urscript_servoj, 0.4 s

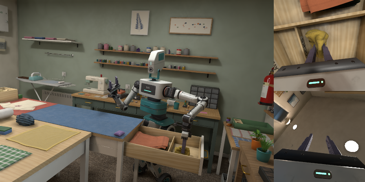R joints 19 22 -11 120 132 -16 140, 504 -107 500, 49 57 66, -85 12 52, 60. L joints 106 98 -124 91 87 -72 -67, 308 598 41, 0 0 -100, -88 -48 0, 26. Torso joints 300. Base. Camera 1539 1365 724, -66 -73 -17, -75 66 8
servoj([0.3353, 0.3793, -0.1994, 2.0973, 2.2954, -0.2867, 2.4420]) # right
rq_move(135) # right
servoj([1.8570, 1.7131, -2.1678, 1.5968, 1.5199, -1.2605, -1.1635]) # left
rq_move(203) # left
set_torso([0.300])
set_base([0.000, 0.000, 0.0000])

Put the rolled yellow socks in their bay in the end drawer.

rq_move(215) # left
set_base([0.000, 0.000, 0.0004])
